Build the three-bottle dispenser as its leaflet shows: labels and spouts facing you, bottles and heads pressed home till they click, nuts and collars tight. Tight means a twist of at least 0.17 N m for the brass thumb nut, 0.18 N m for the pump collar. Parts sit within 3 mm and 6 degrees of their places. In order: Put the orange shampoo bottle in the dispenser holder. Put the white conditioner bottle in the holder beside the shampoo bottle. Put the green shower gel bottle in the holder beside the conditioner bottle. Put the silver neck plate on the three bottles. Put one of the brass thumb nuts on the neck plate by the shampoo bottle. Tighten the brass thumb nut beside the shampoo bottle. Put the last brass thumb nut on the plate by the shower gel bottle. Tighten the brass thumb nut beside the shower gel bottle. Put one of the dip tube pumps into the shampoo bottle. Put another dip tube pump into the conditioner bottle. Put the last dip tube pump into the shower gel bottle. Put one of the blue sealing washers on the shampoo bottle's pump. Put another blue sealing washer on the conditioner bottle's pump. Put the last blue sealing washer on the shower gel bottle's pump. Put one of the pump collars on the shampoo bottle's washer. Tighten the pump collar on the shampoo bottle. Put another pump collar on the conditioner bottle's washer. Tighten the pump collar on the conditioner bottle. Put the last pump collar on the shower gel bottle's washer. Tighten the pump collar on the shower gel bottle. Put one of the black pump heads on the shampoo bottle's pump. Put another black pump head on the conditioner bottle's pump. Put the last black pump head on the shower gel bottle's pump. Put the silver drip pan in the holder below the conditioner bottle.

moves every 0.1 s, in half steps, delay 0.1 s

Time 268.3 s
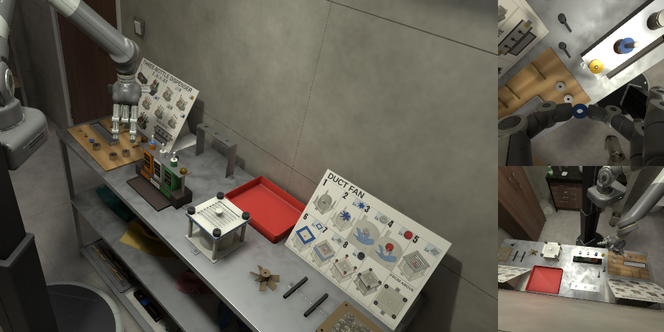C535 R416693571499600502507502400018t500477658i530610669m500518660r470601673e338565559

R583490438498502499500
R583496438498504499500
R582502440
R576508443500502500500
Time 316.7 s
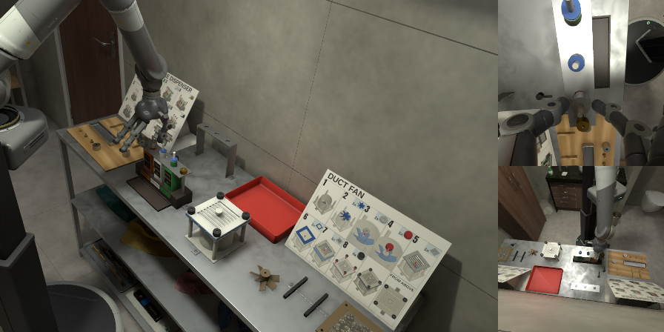C535 R434701560500600500420500440031t500471676i530625657m500526678r470624657e407551511

Rt500500499m500495500
Rt500508498i500497502m500488496r500499501
Rt500516494i500493506m500476490r500495504
Rt500524491i500493506m500467484r500491507
R500500500500504500500i500492506r500492507
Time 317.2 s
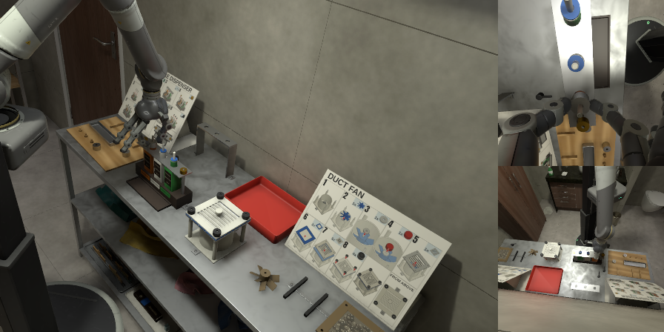C535 R434701560500600500419500441025t500474675i530618662m500522678r470618663e407551511

R500500500500526500500t500523491i500492506m500467484r500492506
R500498500500554500500i500492506r500492506
R500498500500580500500i500492505r500492505
R500500500500596500500i500492505r500492505
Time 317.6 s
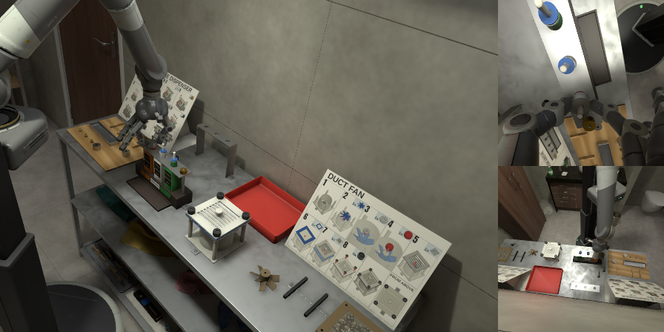C535 R435701560500600500401500484025t500474675i530608669m500522678r470609669e404550514

R499500502500602500500i500492505r500492505
R499498502500602500500i500492505r500492504
R500498500500602500500i500492504r500494503
R500500500500602500500
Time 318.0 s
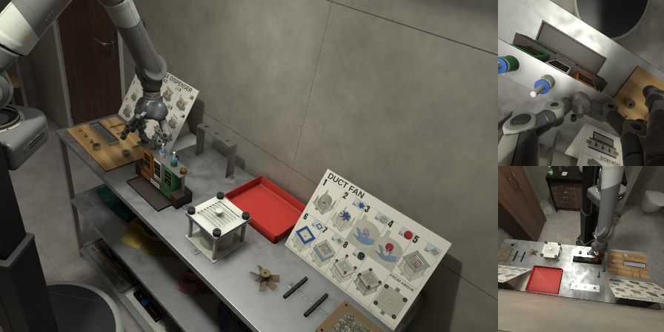C535 R435701561500600500414500551025t500475675i530600674m500522678r470600674e399549520

R500498500500602500500r500495502
R502498501500604500500i500497501
R502500501500604500500
R502498501500602500500e467504535
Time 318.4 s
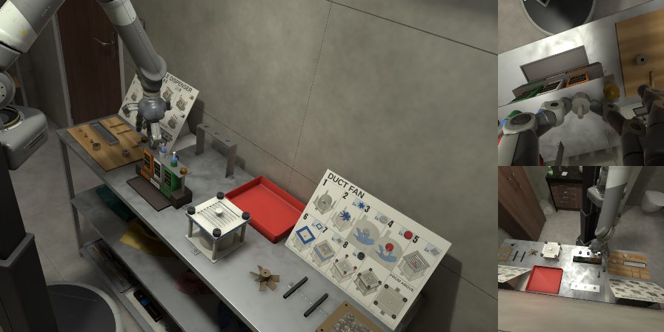C535 R435701561500600500477500597025t500475675i530596676m500522678r470596676e393549526

R502498501500602500500
R502498501500600500500
R503498500500588500500
R503498500500574500500
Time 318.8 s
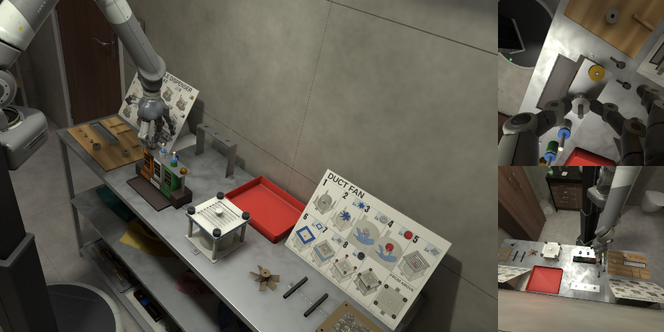C535 R435702561500600500556500583025t500474675i530595676m500522678r470596676e387550533

R503498500500556500500
R503498500500542500500
R503498500500536500500
R503498500500534500500
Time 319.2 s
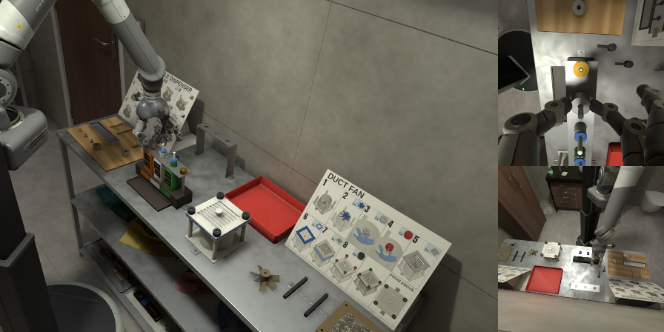C535 R435702561500600500578500562025t500474675i530595676m500522678r470596676e384551537

R501498498500534500500
R501498498500534500500
R503498500498534499500
R503498500498536499500
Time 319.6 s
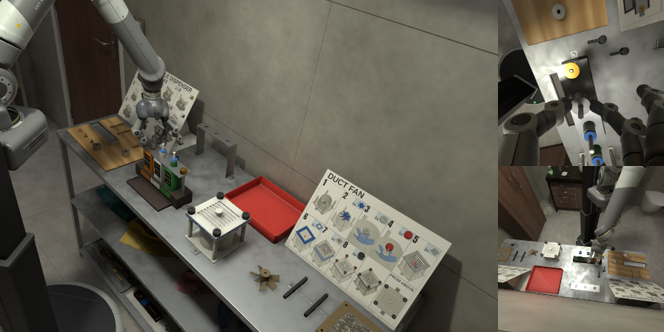C535 R435702561500600500594500535024t500474675i530595676m500522678r470596676e381552539

R501498498500536500500
R501500498500536500500
R501500498500536500500
R501498498500536500500
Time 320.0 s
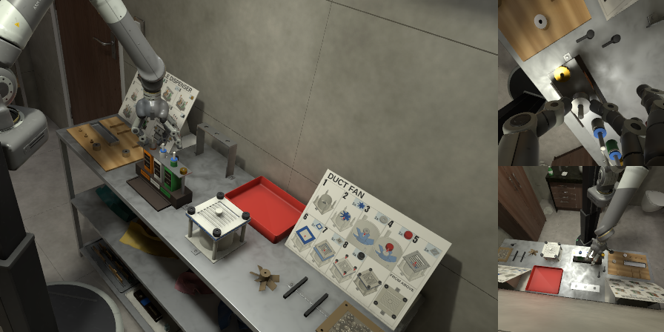C535 R435702561500600500599500512025t500474675i530595676m500522678r470596676e379553542

R501500498500536500500
R501500498500534500500
R501500498500526500500
R501500498500518500500
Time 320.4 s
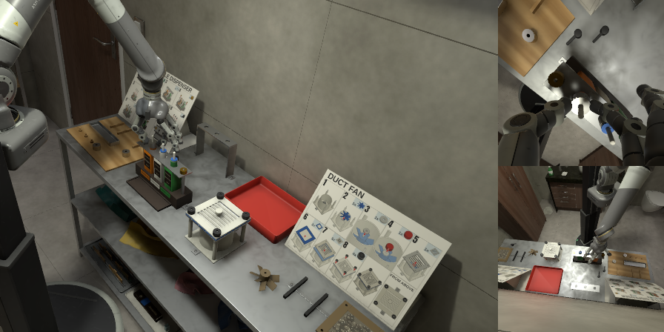C535 R435702561500600500599500487025t500474675i530595676m500522678r470596676e377554544

R501500498500516500500
R501500498500514500500
R501500498500514500500
R501500498500514500500
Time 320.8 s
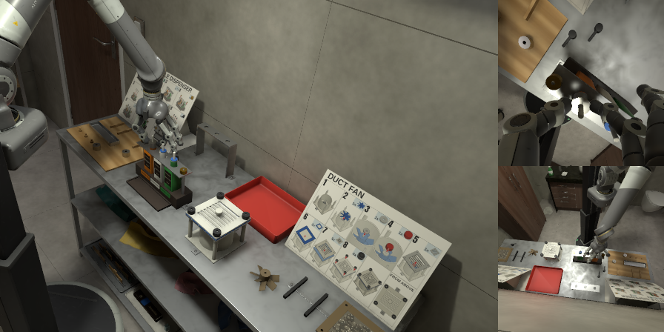C535 R435702560500600500598500479025t500474675i530595676m500522678r470596676e376554544

R503500500500514500500
R503500500498512499500
R502500501498512499500
R503500502500514500500
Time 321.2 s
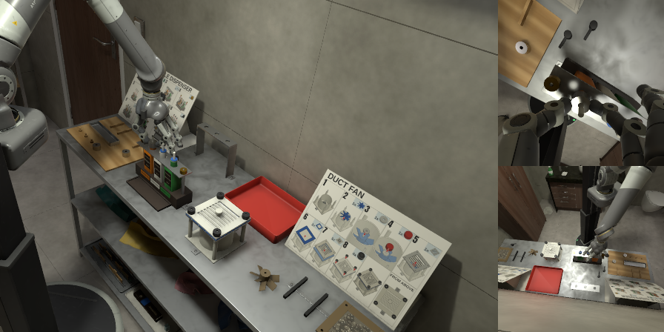C535 R435702560501600500595499468024t500474675i530595676m500522677r470596676e375555546

R504500501500514500500
R503500500500512500500
hold
hold
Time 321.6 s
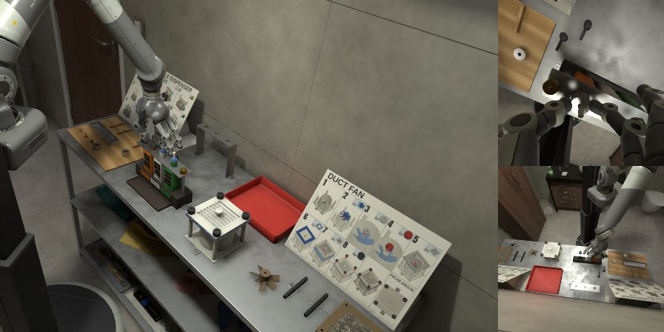C535 R435702560501600500592500462024t500474675i530595676m500522677r470596676e374555546

Rt500517494m500475490
Rt500506498m500491497
Rt500499500m500501500
Rt500498500m500502500
Rt500497500m500503500
Rt500497500m500504500
Rt500495500i500514493m500506500r500514493
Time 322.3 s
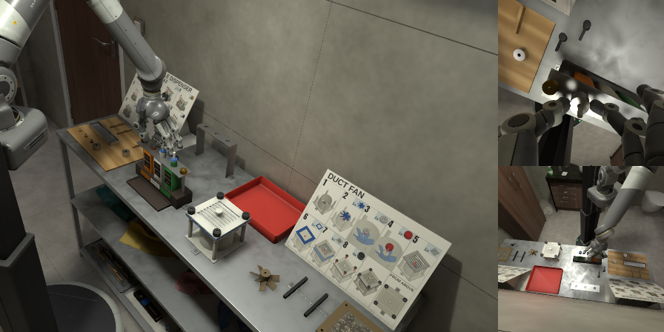C535 R435701560501600500592500462031t500470676i530595676m500525678r470596676e374555546

Rt500495500i500520489r500517491
Rt500498500i500522486m500504500r500519488
Ri500515489r500515490
Ri500511491r500512490
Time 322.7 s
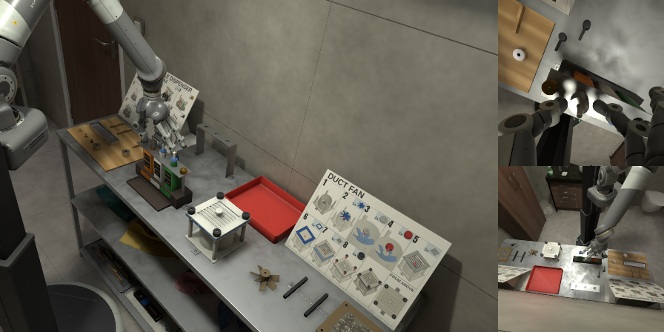C535 R435702560501600500592500462040t500466676i530615665m500530678r470613666e374555546

Rr500509493
hold
Ri500502498
hold
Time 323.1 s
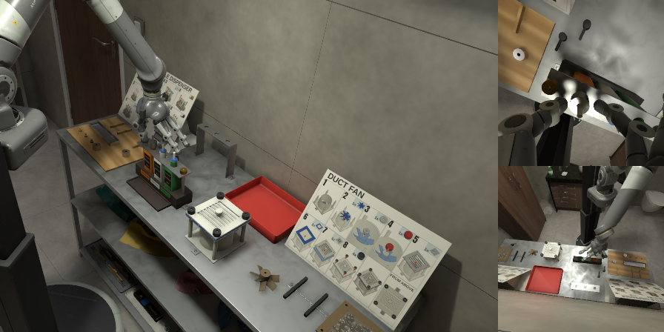C535 R435702560501600500592500462041t500467676i530624658m500531678r470625657e374555546

R500496500t500499500m500501500
R500480500
R499460502
R492438507500496500500
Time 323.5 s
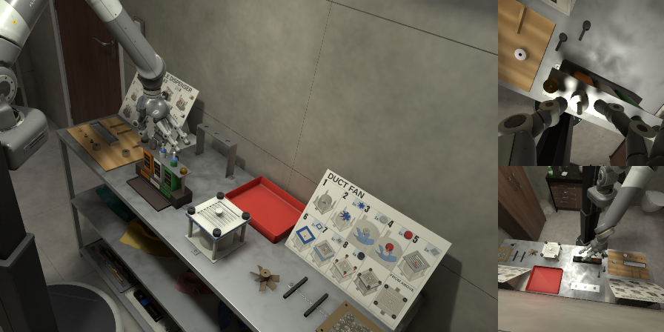C535 R435695560501600500593500462042t500466676i530624657m500532678r470625657e372553544

R483428515499488502500
R460448537499468502500
R441478558499448502500
R435508566500438500500
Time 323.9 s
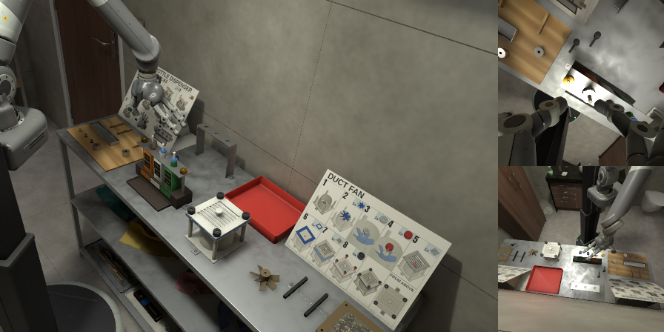C535 R427686568500600500599500485043t500466676i530624657m500532678r470625657e364546539

R437532562500434500500
R443550555499434502500
R448564548500436500500
R455576543500436500500
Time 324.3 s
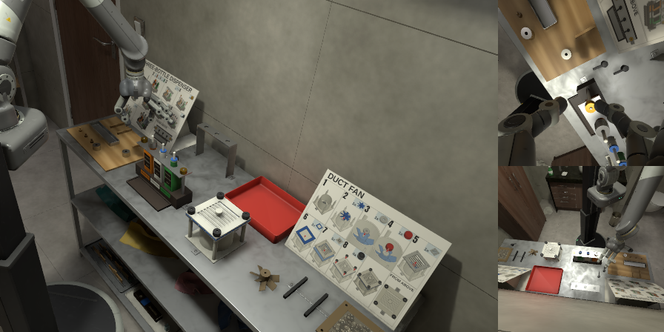C535 R413699582500600499591500540043t500466676i530624657m500532678r470625657e364550544

R460582537502438501500
R464586535502442501500
R468588531503444500500
R469582529503448500500
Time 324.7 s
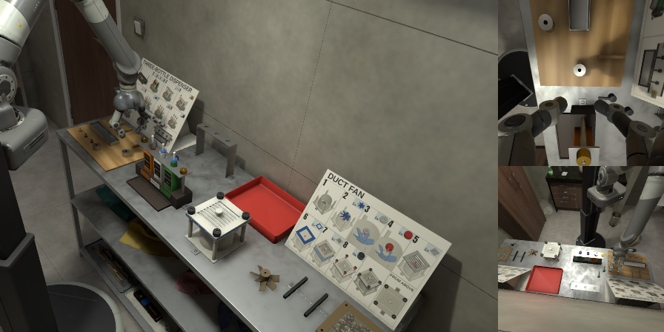C535 R406715588500600499568500573043t500466676i530624657m500532678r470625657e370561553

R473574524502454501500
R479556519502464501500
R486540514503476500500
R492520507501488498500
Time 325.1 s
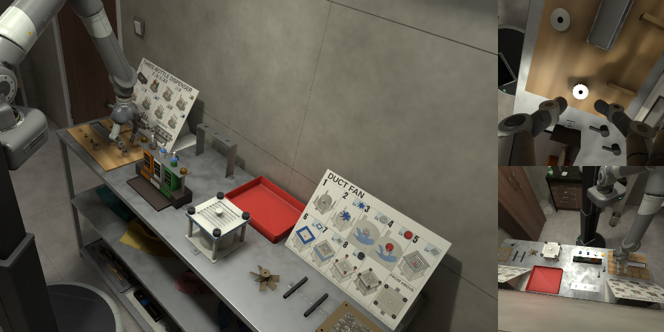C535 R401729593500600500544500590043t500466676i530624657m500532678r470625657e373571559

hold
hold
hold
R503512500
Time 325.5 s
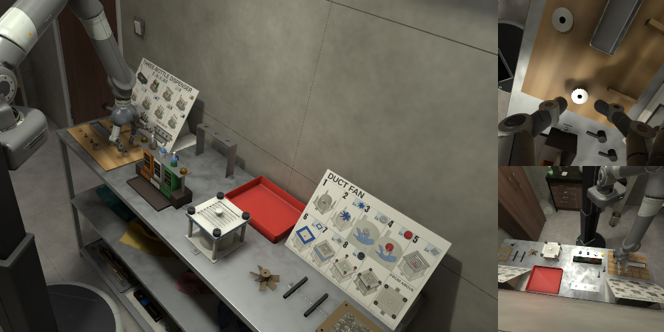C535 R401729593500600500543500590043t500466676i530624657m500532678r470625657e373571559

R500524500
R500532500
R498532499
R498526499502500501500
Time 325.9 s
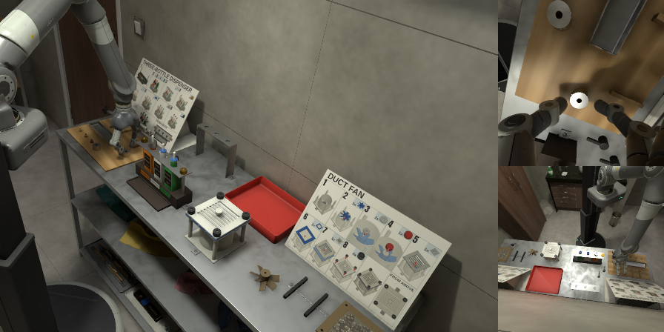C535 R401736593500600500543500590043t500466676i530624657m500532678r470625657e375576562

R500518500
R501508498
hold
hold
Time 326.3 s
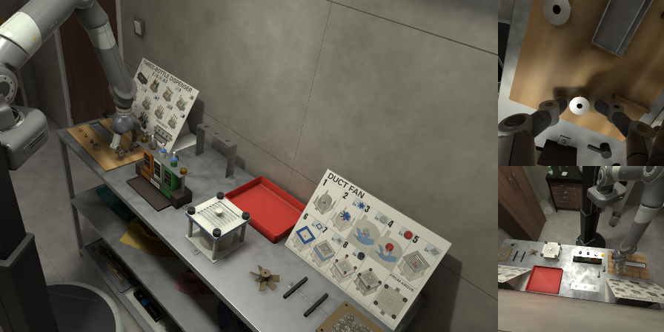C535 R401738593500600500543500590043t500466676i530624657m500532678r470625657e377578562

hold
Rt500504500m500496500
Rt500507500m500494500
Rt500504499i500499502m500494499r500499501
Rt500503500i500501500m500498500r500500499
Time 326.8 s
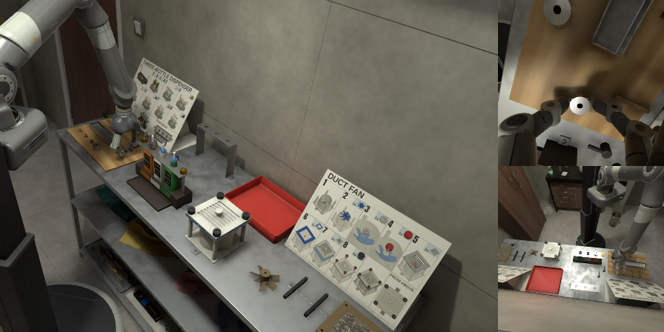C535 R401738593500600500543500590033t500470676i530624657m500527678r470624657e377578562

Rt500505500m500496500
Rr500501499
Rm500496500
Rt500503499i500499500m500495499r500503497
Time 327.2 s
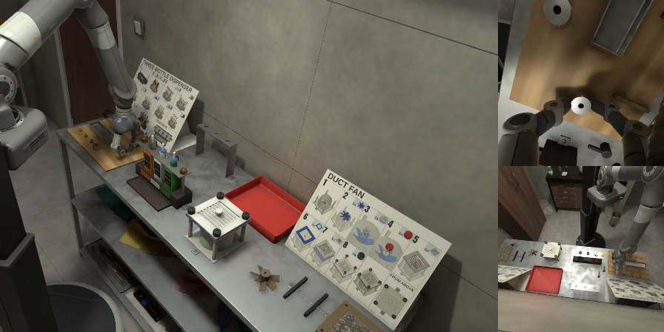C535 R401738593500600500543500590029t500473676i530624658m500525678r470622660e377578562

Rt500508497i500497503m500486495r500499500
Rt500514495i500494505m500478492r500495504
Rt500514495i500492506m500478491r500493505
R500492500t500515495i500491507m500477492r500494504
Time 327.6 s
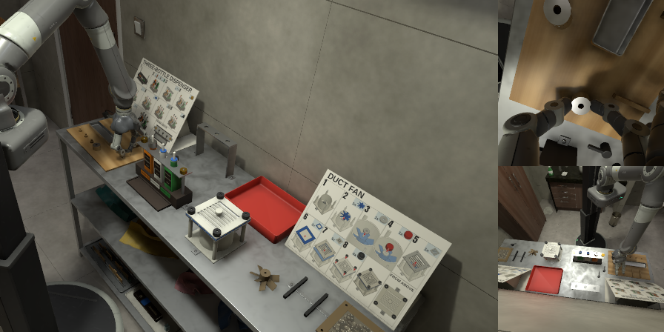C535 R401738593500600500543500590026t500474675i530617664m500523677r470614666e377578562

R500482500i500492506r500496503
R500470500i500492505
R500466500i500496503r500502499
R500468500i500497502
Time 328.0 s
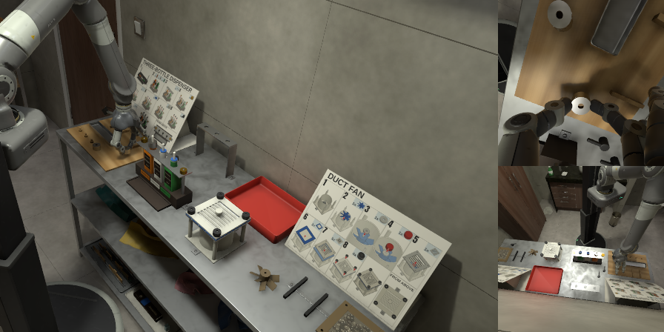C535 R401732593500600500544500590025t500474675i530608670m500523678r470609670e375573560

R500472500i500496502r500499500
R500484500i500499501
Ri500499501r500499501e490498502
Ri500497501r500495503
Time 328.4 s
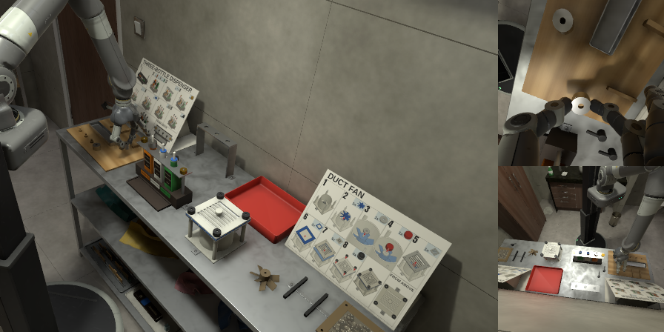C535 R401728593500600500544500590025t500474675i530607671m500523678r470607670e373571559

Ri500499500
R501496498500496500500i500502499r500498501
R505480494500484500500r500498501
R512462489500470500500
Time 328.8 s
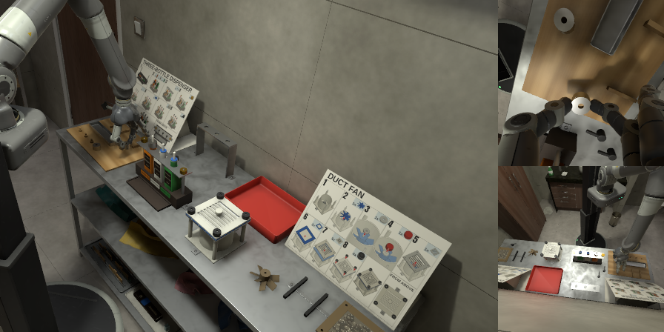C535 R401727593500600500538500592025t500474675i530603673m500523678r470603673e374569558

R518440481500454500500
R524424476500442500500
R526416474500434500500m500477491r500498501
R528414474497430500500
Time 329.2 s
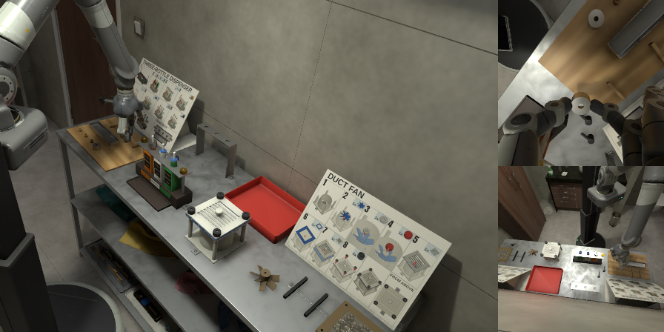C535 R406711588500600501497499600025t500475675i530606672m500523678r470602674e377557546

R530414473497430500500
R532418469499430502500
R536426465499430502500
R540434463500430500500
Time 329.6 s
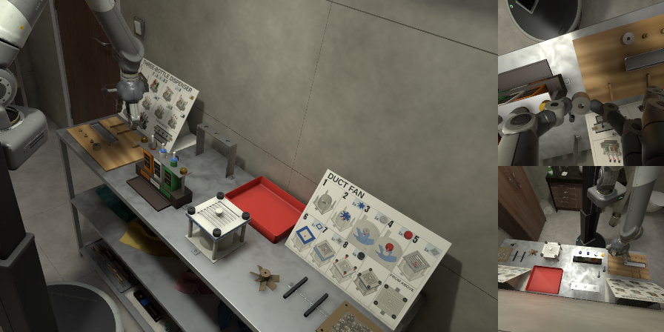C535 R413693581500600501445499584025t500475675i530606672m500523678r470601674e381545530

R544446458498430499500
R550460453497430500500
R559478445499430502500
R567494438499430502500
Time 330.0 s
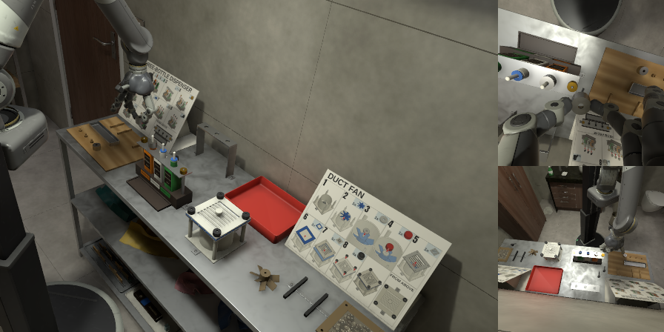C535 R424684571500600500410500543025t500475675i530606672m500523678r470601674e386541517

R569506433500430500500
R568512434500430500500
R564514439500434500500
R559516445500440500500
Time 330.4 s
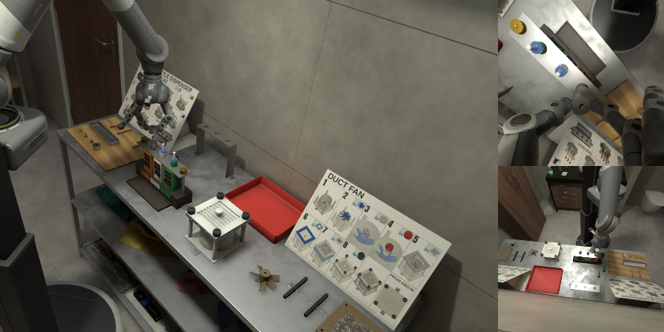C535 R439686556499600500400499491025t500475675i530606672m500523678r470601674e397542508

R545514457500454500500
R529508470500470500500
R515504484498484499500
hold
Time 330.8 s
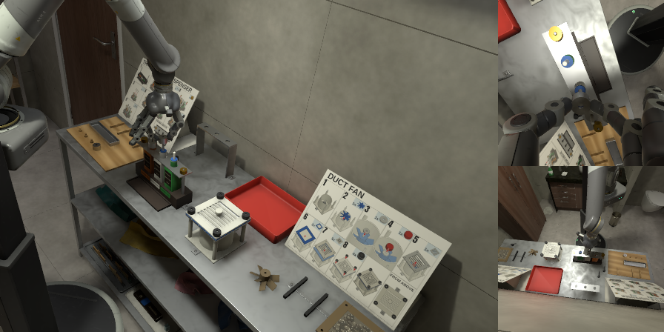C535 R446688549499600499406499465025t500475675i530606672m500523678r470601674e402544503

hold
hold
hold
R498504499
R497508500
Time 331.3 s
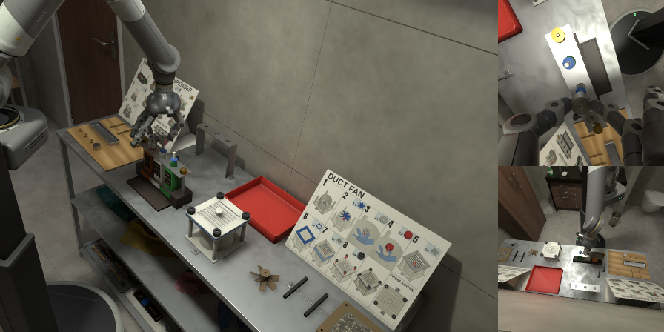C535 R446689549500600499406499466025t500475675i530606672m500523678r470601674e402545503

R497510500e511506493
R498510499
R500512497502500501500
R500512500
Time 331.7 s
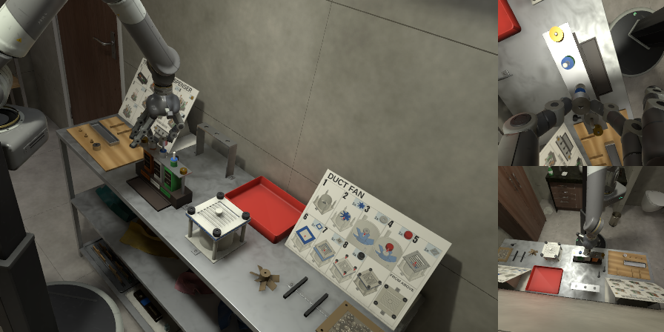C535 R446691549500600499406499466025t500475675i530606672m500523678r470601674e404546502

R499512502
R500510500
R500510500
R500508500
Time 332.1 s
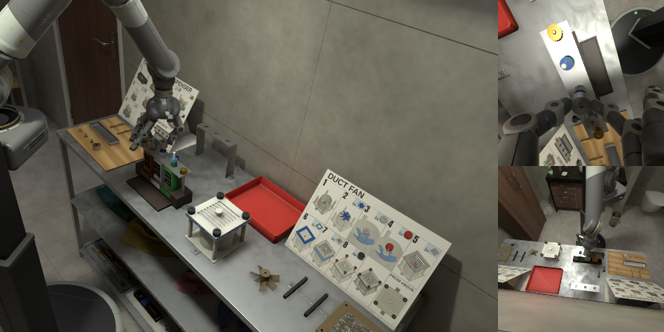C535 R446694549499600500406499466025t500475675i530606672m500523678r470601674e406547503

R500508500
R500508500
R500508500
R500508500
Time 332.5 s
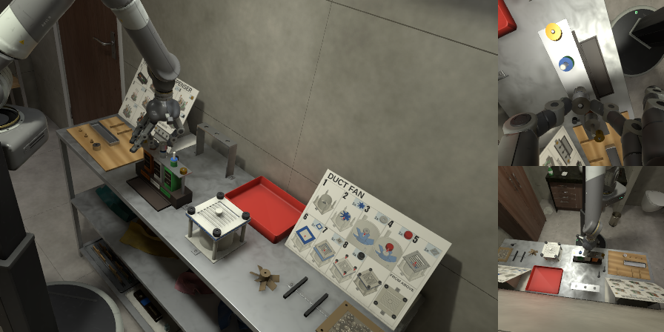C535 R446695549499600500406499466025t500475675i530606672m500523678r470601674e407548504

R499510502
R499512502
R500512500
R500510500
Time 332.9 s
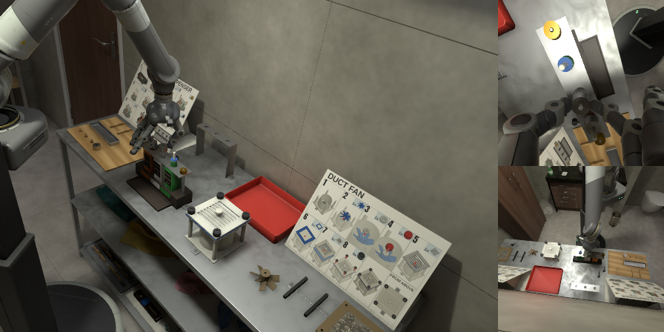C535 R446698549499600500406499466025t500475675i530606672m500523678r470601674e408550505

R500510500
R500510500
R500508500
R500504500
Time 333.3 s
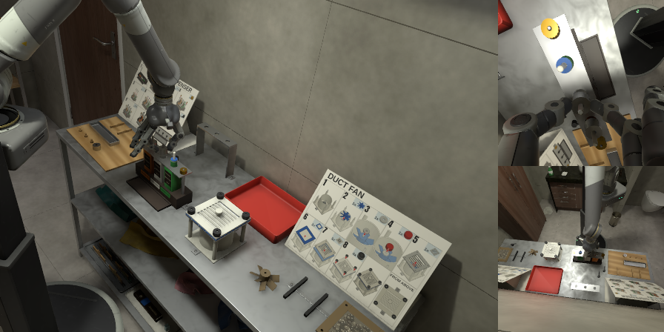C535 R446700549499600500406499466025t500474675i530606672m500523678r470601674e409551505

hold
hold
R498502499500528500500t500513496m500480492r500498500
R498500499501558498500t500512496m500481493
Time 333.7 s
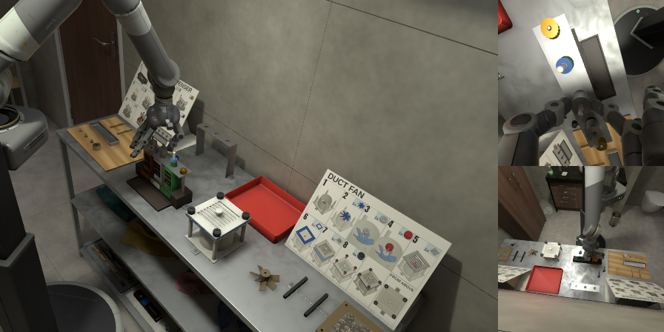C535 R446700549499600500404499474025t500474675i530606672m500523677r470600674e408551506

R497500500500582497500t500511497m500483494r500498501
R497500500498598499500t500510497r500496502
R497500500500606500500m500484495
R499500502500608500500m500485495r500497501
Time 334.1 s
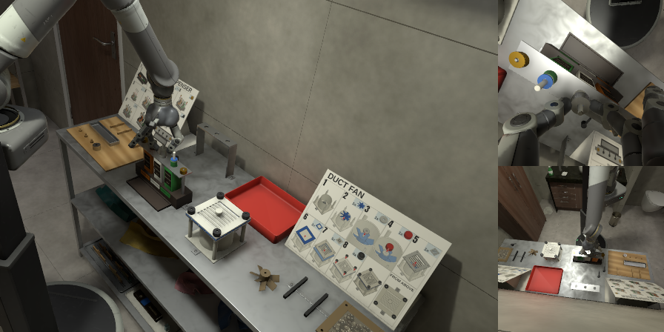C535 R446700549500600500415500552026t500474676i530606672m500523678r470595676e404549512

R499500502500608500500t500510497
R499500502500606500500m500486495
R499500502500606500500
R499500502500608500500
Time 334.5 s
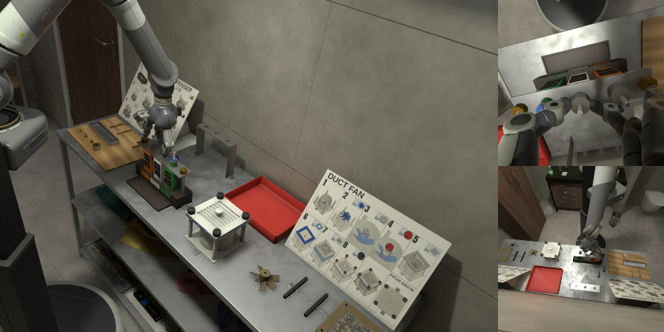C535 R446700549500600500471500596026t500474676i530606672m500523678r470595676e399549519

R499500502500608500500
R499500502500606500500e473504540
R500500500500606500500
R500500500500606500500
